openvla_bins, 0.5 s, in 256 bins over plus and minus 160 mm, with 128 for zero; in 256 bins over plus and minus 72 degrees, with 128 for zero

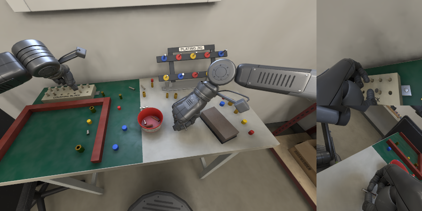R 93 81 454, 2 65 76, -90 34 -26, 0, tips 18 36 106, 19 54 108, 7 45 63, -10 43 57, -22 42 52. L -359 -84 530, 0 57 82, 58 67 -47, 7, tips 17 -31 106, 18 -63 108, 6 -44 74, -10 -40 66, -21 -39 60. Base. Camera 407, -2 -65 -76

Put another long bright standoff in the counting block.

128 130 131 128 128 128 0 128 128 128 128 129 128 128 127 130 128 127 129 128 127 129 145 128 123 130 134 129 29 128 130 128 128 125 129 128 128 128 128 128 128 128 128 128 128 128 128
